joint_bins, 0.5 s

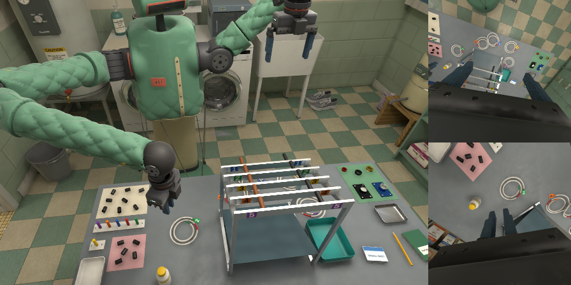R joints 111 31 -110 103 105 -77 9, 760 -51 1004, 0 0 -100, -85 52 0, 17. L joints 0 131 26 117 137 -90 37, 530 363 1341, 0 0 -100, 0 100 0, 110. Torso joints 610. Camera 1219 0 1663, -73 15 -67, 20 98 0

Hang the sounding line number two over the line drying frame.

101 118 118 124 102 150 79 21 128 128 128 128 128 128 128 255 128
